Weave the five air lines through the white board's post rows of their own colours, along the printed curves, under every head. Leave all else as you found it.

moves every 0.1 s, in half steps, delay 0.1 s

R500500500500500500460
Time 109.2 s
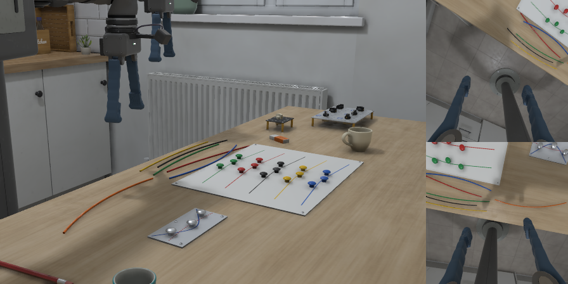C514 R454553510500600500482500402124e408482441 L464532602500600500482500402124e440480681

R500502502500498500460
R502504504500494500460
R503512510500484500500
R505520514500474500460
R508528519500466500460
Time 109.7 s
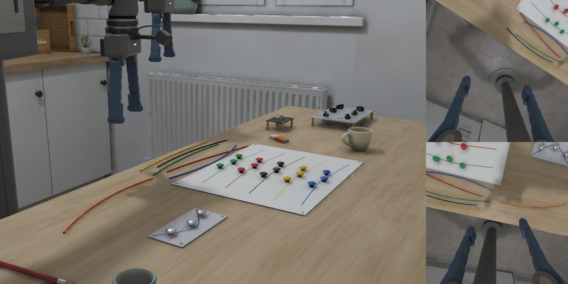C514 R455554511500600500487500401079e409484442 L464532602500600500482500402124e440480681

R510532523500458500460
R513536527500454500460
R513538529500452500475
R513538529500450500500
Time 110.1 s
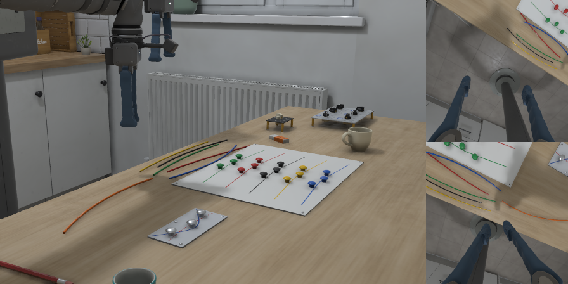C514 R456559515500600500508500400022e412488444 L464532602500600500482500402124e440480681

R511538529500450500500
R511538527500450498500
R511538527502452498500
R513538527502452498500
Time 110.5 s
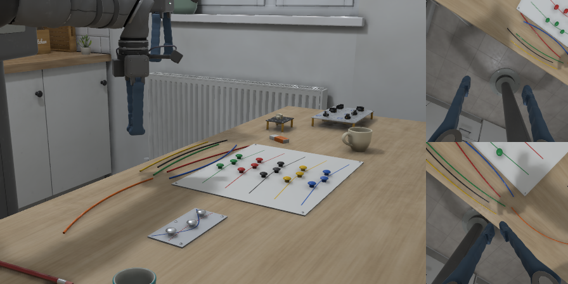C514 R458566520500600499540500408013e415496450 L464532602500600500482500402124e440480681

R513538529500452500500
R513538529500450500500
R511538529500450500500e511544529
R511538527500450498500
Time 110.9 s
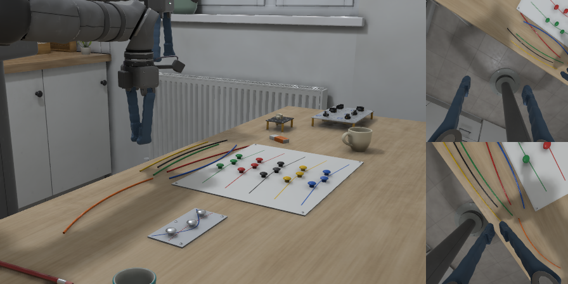C514 R460572525499600500565500424013e418502454 L464532602500600500482500402124e440480681

R511538527500452498500
R513536527500454498500
R511532525500458500500
R508526519500466500500
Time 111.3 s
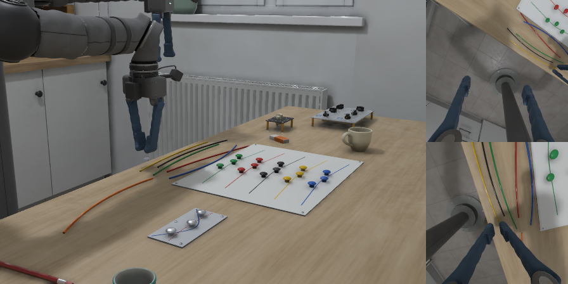C514 R462578529500600500582500443013e419507458 L464532602500600500482500402124e440480681

R505518514502478500500
R503510508502488500500
R502506504500494500500
R502502502500496498500
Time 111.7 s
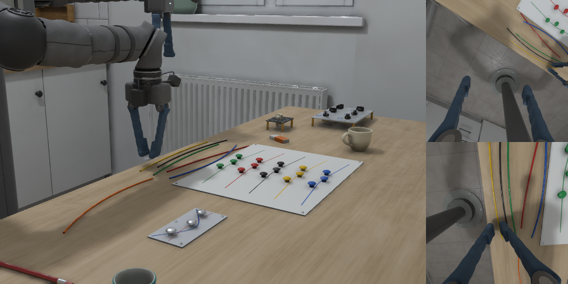C514 R463582532499600500590501456013e420511461 L464532602500600500482500402124e440480681

hold
hold
R500500500500500500500
hold
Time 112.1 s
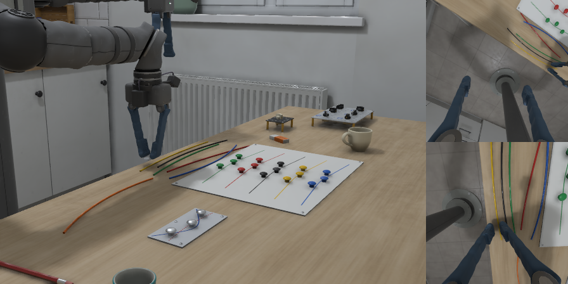C514 R464582532500600500591500458013e419511461 L464532602500600500482500402124e440480681

hold
R500508502
R500518504
R500528504
R500532502
R500530502
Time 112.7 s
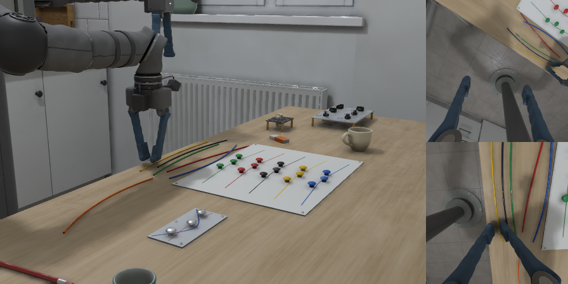C514 R464585532500600500591500458013e419512462 L464532602500600500482500402124e440480681

R500524502
R502516500
hold
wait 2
R502512500
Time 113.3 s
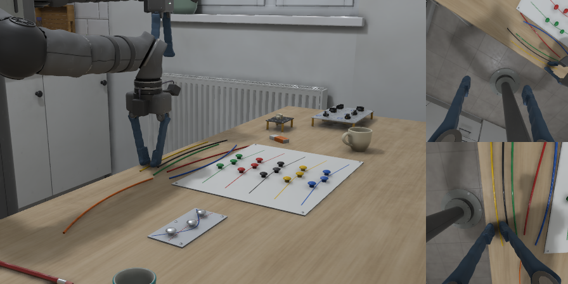C514 R464587532500600500591500458013e419514462 L464532602500600500482500402124e440480681

R502508500500500500494
R502506500500500500494
R502506500500500500494
hold
R500504500500500500495
hold
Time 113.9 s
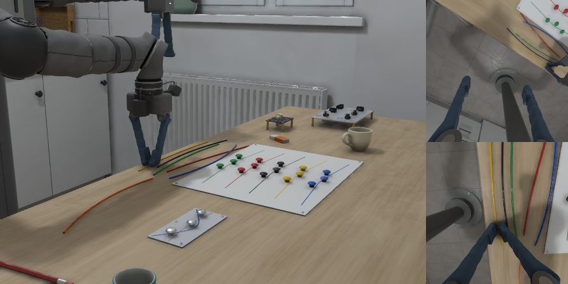C514 R464588532500600500591500458000e419514463 L464532602500600500482500402124e440480681

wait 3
R500490502500502500500
R500470504
R505436510500506500500
R507404511500510500500
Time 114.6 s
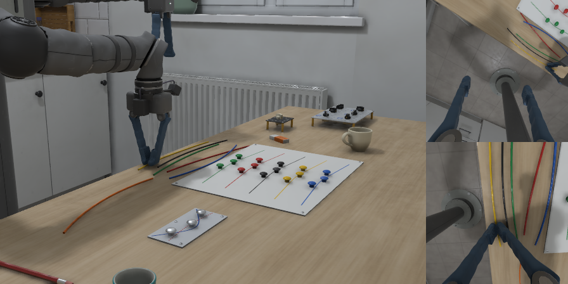C514 R464586533500600500590500457000e419513462 L464532602500600500482500402124e440480681

R511384513500512500500
R515374513500512500500
R527378505498512498500e523418510
R542392498495512494500
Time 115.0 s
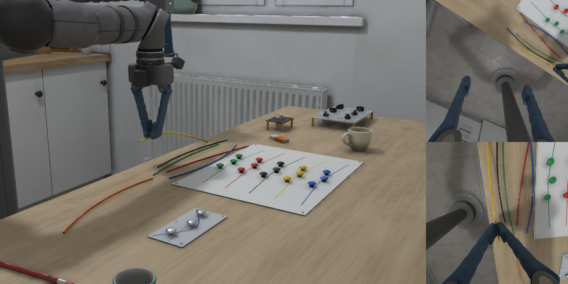C514 R465569535501600500588499452000e423501462 L464532602500600500482500402124e440480681

R560422482493508489500
R577452470488506485500
R596478454486504479500
R613492444483502476500
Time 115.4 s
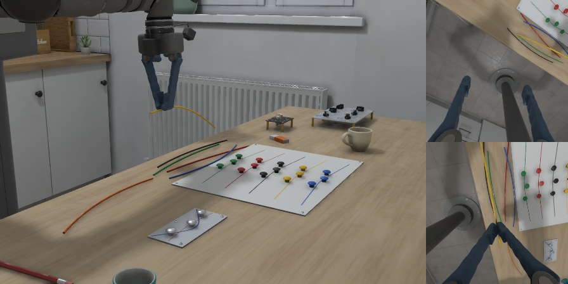C514 R476553532507600495584491447000e426490465 L464532602500600500482500402124e440480681

R624498437483502472500
R630500437481502472500
R632502434481502470500
R632502434481502470500
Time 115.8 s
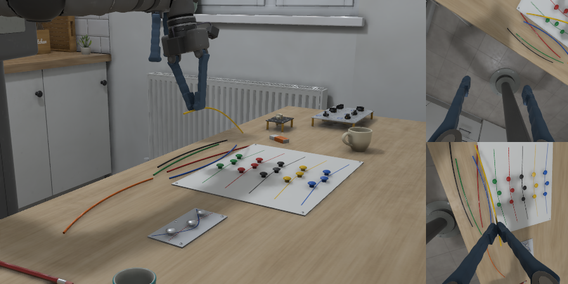C514 R495552523520597487582476447000e428491468 L464532602500600500482500402124e440480681

R632502432481502468500
R634500432481502468500
R634500434481502468500
R632500434481500468500
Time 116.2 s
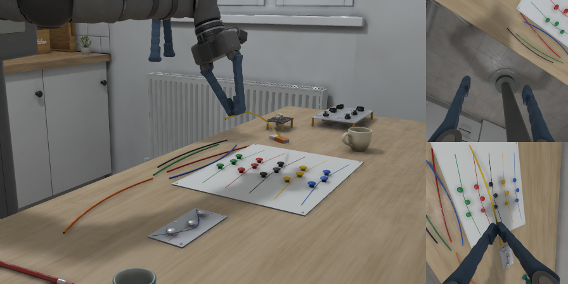C514 R520552511536590475574456450000e431495477 L464532602500600500482500402124e440480681

R624500437481500470500
R617500442481500472500
R600502452483500476500
R581502462486500479500
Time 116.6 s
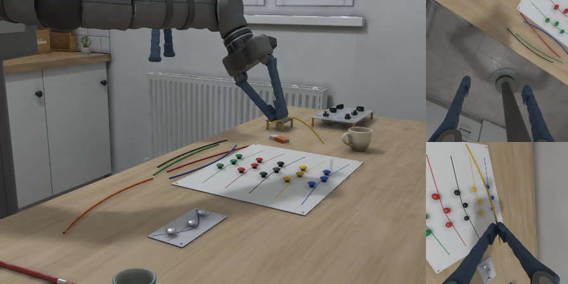C514 R541552500549580466566440455000e434496488 L464532602500600500482500402124e440480681

R557502472490500485500
R536502482493500489500
R521502490
hold
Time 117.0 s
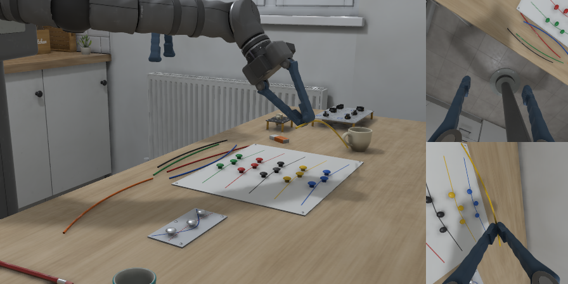C514 R550553496555574461561433458000e435497496 L464532602500600500482500402124e440480681

hold
hold
R502500502500500498500
hold
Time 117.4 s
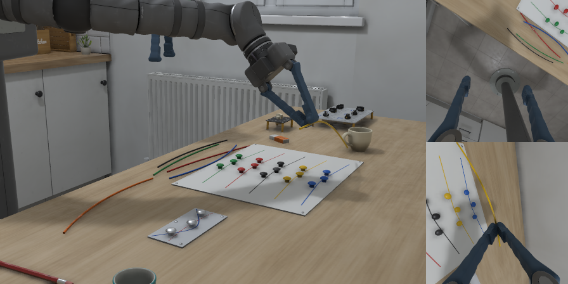C514 R551553495556573461560432458000e435497496 L464532602500600500482500402124e440480681

hold
hold
hold
hold
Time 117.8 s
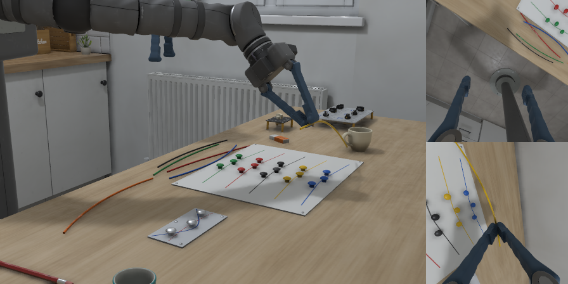C514 R551553495556573461560432458000e435497496 L464532602500600500482500402124e440480681

hold
hold
hold
hold
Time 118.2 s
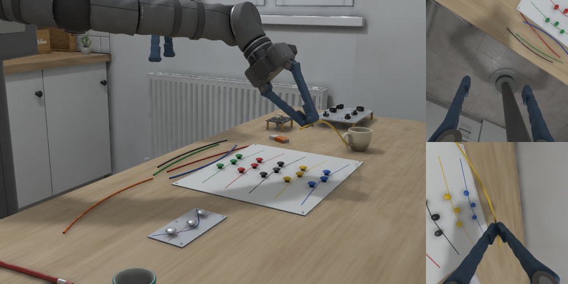C514 R551553495556573461560432458000e435497496 L464532602500600500482500402124e440480681

R494512497
R489528495498500502500
R479552492496502504500
R473568491495504507500
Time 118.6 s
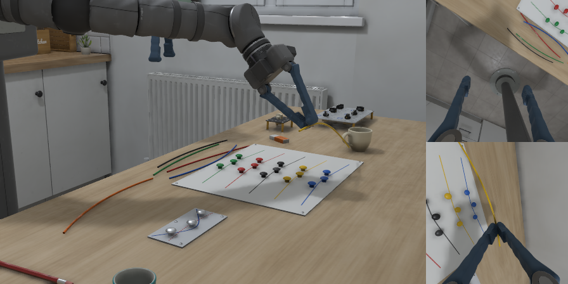C514 R550556495556573461560432459000e435499495 L464532602500600500482500402124e440480681

R465580490493506507500
R461584488493506509500
R459576490493506509500e492532497
R459564494491504509500
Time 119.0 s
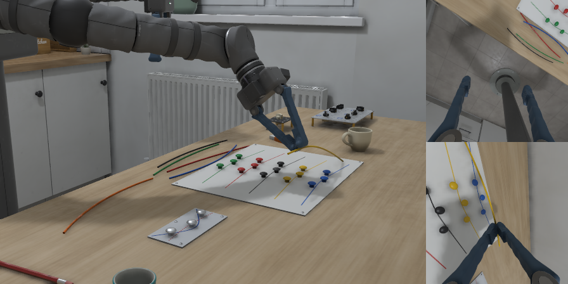C514 R544569493551574456562433459000e433506494 L464532602500600500482500402124e440480681

R460542500491504509500
R460526506489504509500
R463512508489506509500
R463508510487504511500
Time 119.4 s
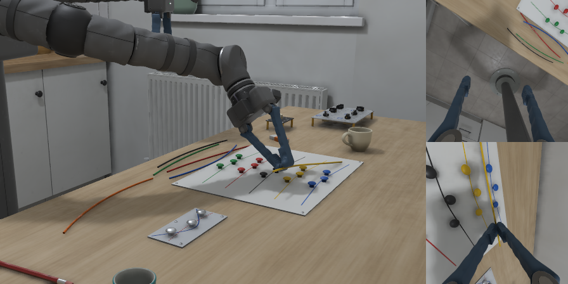C514 R538576493547574451564434461000e432508493 L464532602500600500482500402124e440480681

R466512518485500512500
R468516523483494514500
R473522531480486516500
R479522532478478516500
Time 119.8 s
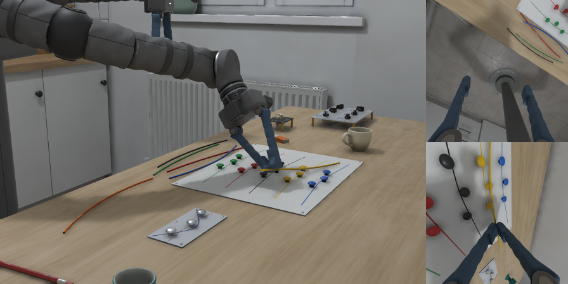C514 R532578495542572445568435467000e432510495 L464532602500600500482500402124e440480681

R492518523477472514500
R507508511479470512500
R524502496481470512500
R535498488483472510500
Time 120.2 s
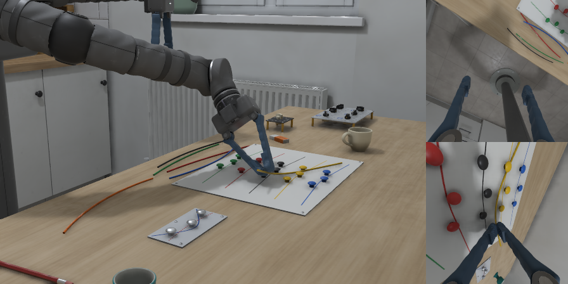C514 R531581500545568442578438488000e432512498 L464532602500600500482500402124e440480681

R540498482488478505500
R540498480496484500500
R538496478504490498500
R536496476510494495500
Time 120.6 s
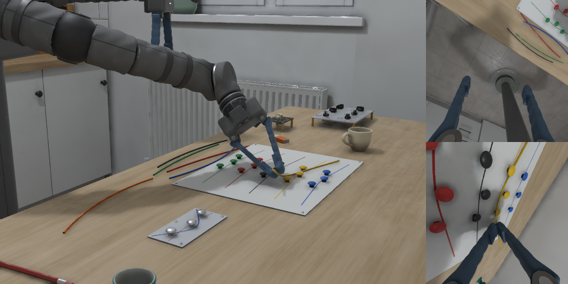C514 R537581497550566444580441502000e432512500 L464532602500600500482500402124e440480681

R528500475516496494500
R520506476519496494500
R510516477524496496500
R504524479528498497500e493496446
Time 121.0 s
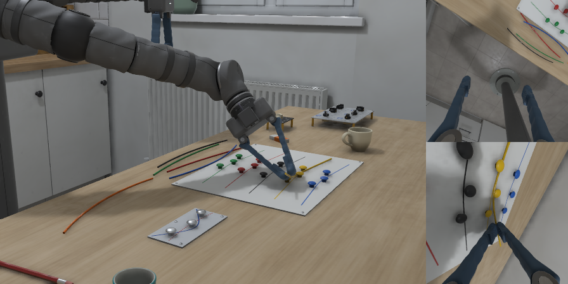C514 R542581493553569451579439498000e432511496 L464532602500600500482500402124e440480681

R497526486532502501500
R491518493535506505500
R480512498533512511500
R472506503531514513500
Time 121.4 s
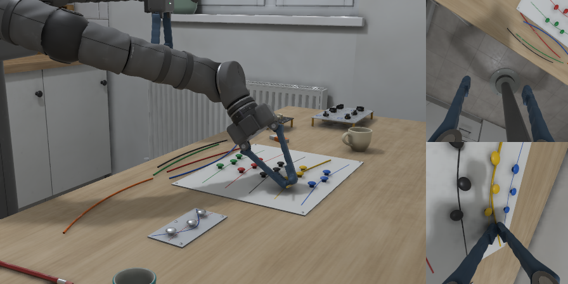C514 R541584490552576462579440488000e431510490 L464532602500600500482500402124e440480681

R476504502521512510500
R486502503511506507500
hold
hold
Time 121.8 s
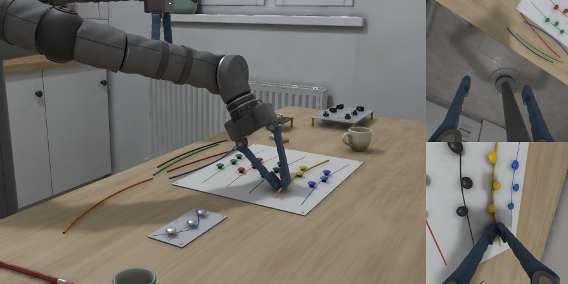C514 R538585491546584470581447475000e431510486 L464532602500600500482500402124e440480681

hold
R500494500500500500516
R500488500
R500488498
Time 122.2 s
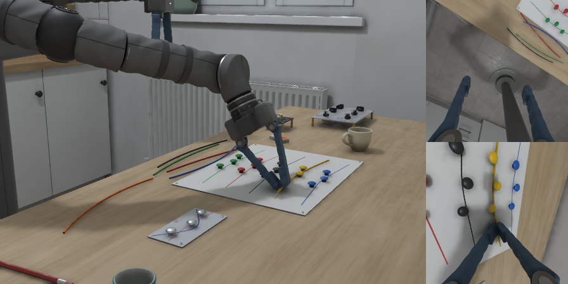C514 R537585491545584470581448475000e431510487 L464532602500600500482500402124e440480681

hold
hold
hold
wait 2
R500488500500500500497
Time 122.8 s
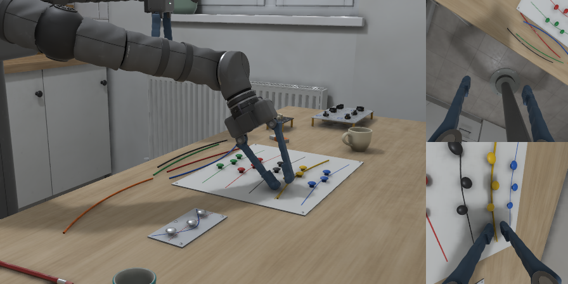C514 R537584491545584470581448474016e431509486 L464532602500600500482500402124e440480681

R498476502
R491464507502500502500
R480464516502502504500
R459472530507504507500
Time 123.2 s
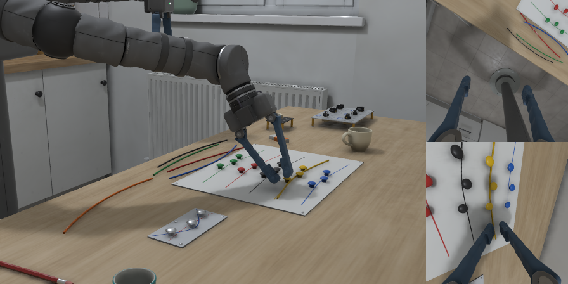C514 R536579492544585471582448474013e430507482 L464532602500600500482500402124e440480681

R439486548509504513500e492486465
R416496565512504519500
R403500574514506523500
R393502579516506522500
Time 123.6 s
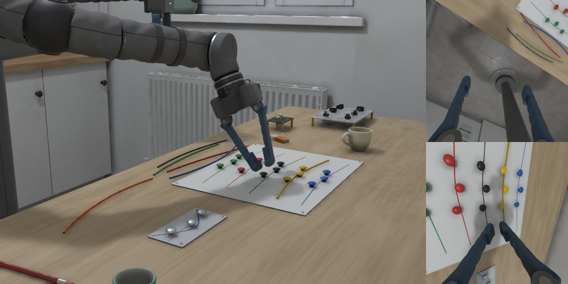C514 R524577501537590475585457469013e429505476 L464532602500600500482500402124e440480681

R392502583517506524500
R390502584517506524500
R392500585517506524500e497492488
R390502584517506524500
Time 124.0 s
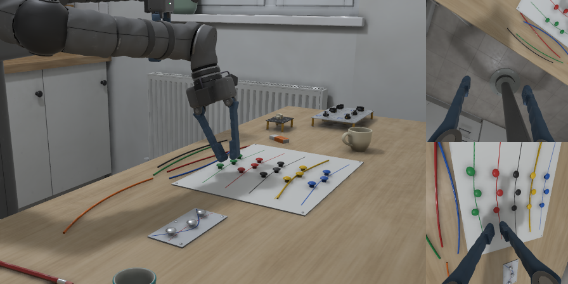C514 R508577514526595482588469463013e427505473 L464532602500600500482500402124e440480681

R390502584519504524500
R390502584519504526500
R392502581519504526500
R399508577517504524500
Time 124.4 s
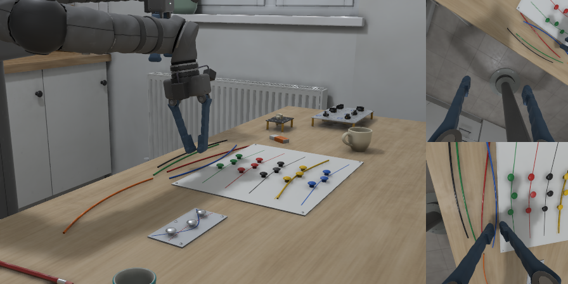C514 R487577529511599493590487458013e426504470 L464532602500600500482500402124e440480681

R413516569514504521500
R433520551512502515500
R455520535507502511500
R476514519
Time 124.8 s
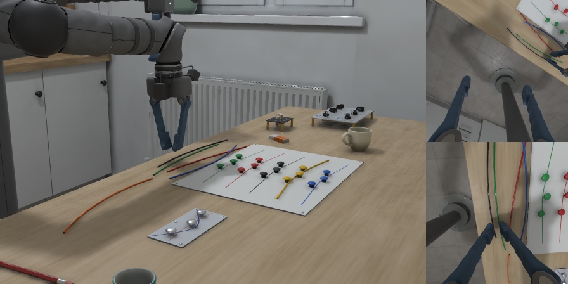C514 R474580539502600499590498456013e426506471 L464532602500600500482500402124e440480681

R489508509
R496504504
hold
hold
